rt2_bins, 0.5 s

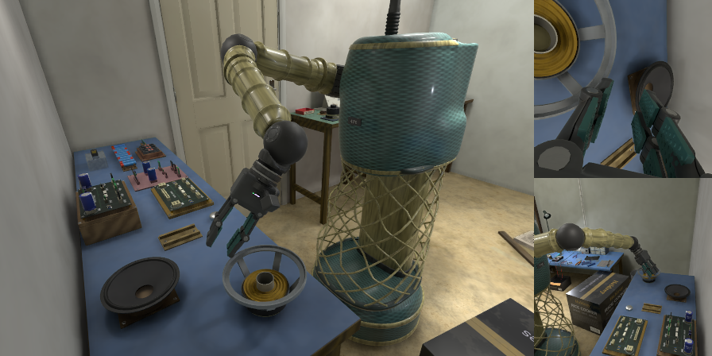R 857 242 116, 62 -9 -78, 68 -43 59, 36. Camera 1029 689 463, -49 -77 -42, -84 55 -4

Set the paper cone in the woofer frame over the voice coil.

0 142 99 119 99 77 173 183
